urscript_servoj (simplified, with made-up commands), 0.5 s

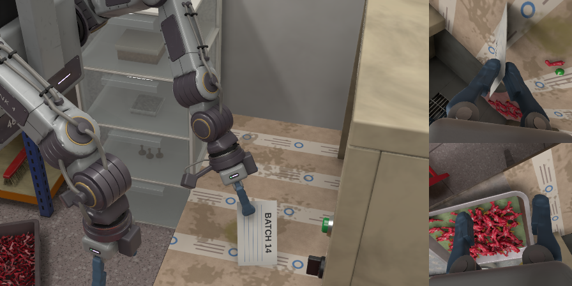R joints 151 6 -5 101 4 -49 -11, 414 -278 191, 0 0 -100, 0 100 0, 72. L joints 123 -7 31 87 19 -3 43, 515 18 100, 52 -20 -83, -43 78 -46, 2. Torso joints 404. Base. Camera 806 -781 936, -32 71 -63, 91 42 1
right: servoj([2.6285, 0.1066, -0.0851, 1.7658, 0.0760, -0.8540, -0.1838])
right: rq_move(0)
left: servoj([2.1435, -0.1216, 0.5439, 1.5124, 0.3385, -0.0478, 0.7515])
left: rq_move(249)
set_torso([0.404])
set_base([0.000, 0.000, 0.0000])

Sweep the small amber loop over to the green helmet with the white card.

left: servoj([2.2644, 0.0690, 0.4678, 1.8355, 0.2700, 0.1011, 0.6797])
left: rq_move(255)
